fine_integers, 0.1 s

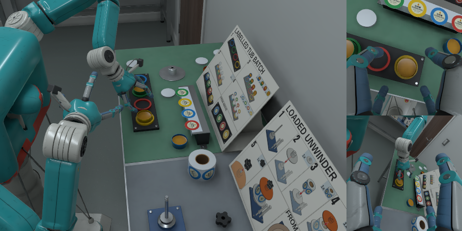R 357 -113 339, -1 95 -30, 98 -4 -17, 126, tips 0 -73 123, 72 0 123, 0 72 123, -72 0 123. L 432 206 108, 52 14 -85, 83 -31 46, 92, tips 0 53 123, 53 0 123, 0 -53 123, -53 0 123. Base. Camera 573 -776 883, -1 75 -66, 100 3 2
35719,-11323,33914,-15204,-12880,-9256,12610,0,-7254,12322,7237,0,12328,0,7236,12329,-7236,0,12328,43205,20602,10826,22619,17083,7624,9249,0,5309,12288,5282,0,12297,0,-5280,12318,-5300,0,12302,0,0,0

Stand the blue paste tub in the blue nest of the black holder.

35725,-11345,33919,-15203,-12886,-9266,12610,0,-7253,12323,7235,0,12329,0,7235,12329,-7235,0,12329,42233,20858,11620,22928,17213,5330,9290,0,5325,12287,5313,0,12295,0,-5313,12316,-5332,0,12300,-1,1,0
